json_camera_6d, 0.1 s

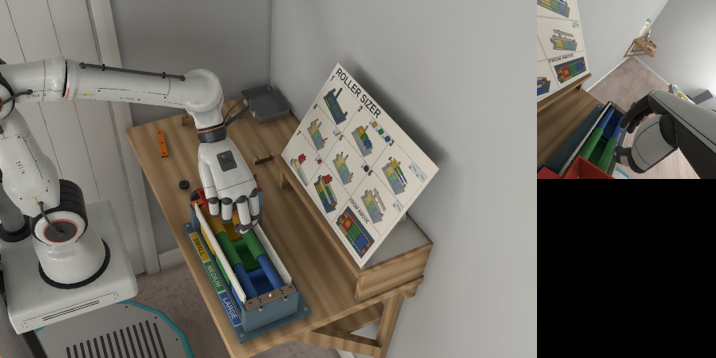R -70 81 1354, -3 70 72, 45 65 -61, 40, tips 21 36 176, 33 97 178, 9 97 178, -14 57 94, -30 55 85. Base. Camera 1232, 2 -71 -71
{"arm": {"position": [-0.070, 0.081, 1.354], "rotation": [0.892, -0.302, 0.337, 0.451, 0.649, -0.612], "gripper": 0.040, "thumb": [0.021, 0.036, 0.176], "index": [0.033, 0.097, 0.178], "middle": [0.009, 0.097, 0.178], "ring": [-0.014, 0.057, 0.094], "little": [-0.030, 0.055, 0.085]}, "base": [0.000, 0.000, 0.000]}

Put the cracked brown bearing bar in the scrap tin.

{"arm": {"position": [-0.045, 0.123, 1.331], "rotation": [0.899, -0.299, 0.321, 0.438, 0.646, -0.625], "gripper": 0.039, "thumb": [0.021, 0.035, 0.176], "index": [0.033, 0.097, 0.178], "middle": [0.009, 0.096, 0.178], "ring": [-0.014, 0.057, 0.093], "little": [-0.030, 0.056, 0.084]}, "base": [0.000, 0.000, 0.000]}
